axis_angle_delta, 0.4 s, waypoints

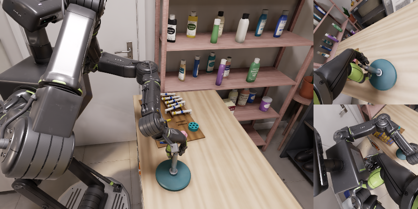R 172 -92 528, -82 1 -57, 42 68 -60, 49, tips 15 15 124, 21 79 125, 4 79 125, -12 80 122, -27 82 110. L 503 -69 140, 0 1 -100, -75 -67 0, 27, tips 15 -25 124, 23 -67 125, 7 -68 125, -10 -40 66, -21 -39 59. Base. Camera 487 -596 759, -9 80 -59, 99 13 2

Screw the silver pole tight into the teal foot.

right position: 0.0 0.0 0.0; gripper: 5.0; thumb: 0.0 0.0 0.0; index: 0.0 0.0 0.0; middle: 0.0 0.0 0.0; ring: 0.0 0.0 0.0; little: 0.0 0.0 0.0
left position: 0.0 0.0 -0.1; rotation: -0.56 -0.55 -0.62 0.5; gripper: 1.9; thumb: 0.0 -0.5 0.0; index: 0.0 0.4 0.0; middle: 0.0 0.5 0.0; ring: 0.0 0.0 0.0; little: 0.0 0.0 0.0
base: 0.0 0.0 0.0
